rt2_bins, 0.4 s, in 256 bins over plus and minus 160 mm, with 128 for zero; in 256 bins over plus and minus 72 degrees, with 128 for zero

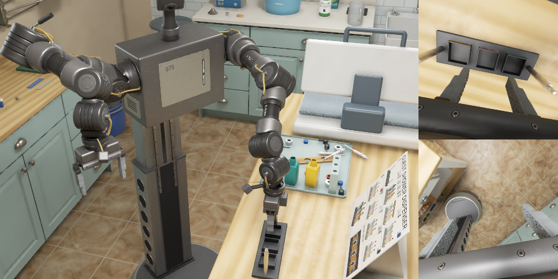R 417 -476 407, 0 0 -100, 0 -100 0, 110. L 598 1 130, 0 0 -100, -63 78 0, 62. Base. Camera 1488 -884 1230, -69 50 -53, 60 80 -3

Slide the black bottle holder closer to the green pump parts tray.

0 128 128 128 128 128 128 0 130 128 68 128 128 128 111 128 128 128
